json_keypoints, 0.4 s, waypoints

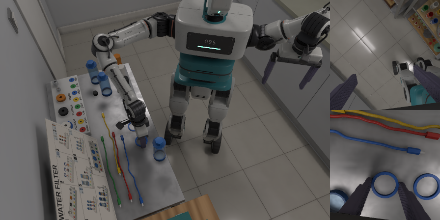R 484 -251 864, 0 0 -100, -85 -53 0, 61. L 325 297 1228, 0 0 -100, 0 -100 0, 128. Base. Camera 1058 -17 1962, -57 -11 -81, -20 98 0
{"right": {"points": [483.7, -250.7, 983.8, 517.8, -229.6, 863.8, 449.4, -272.4, 863.9]}, "left": {"points": [325.1, 297.0, 1347.9, 325.2, 223.0, 1227.9, 325.1, 371.0, 1227.9]}, "base": [0.0, 0.0, 0.000]}

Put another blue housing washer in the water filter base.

{"right": {"points": [476.7, -296.7, 1012.1, 508.4, -277.2, 892.1, 445.1, -316.8, 892.1]}}
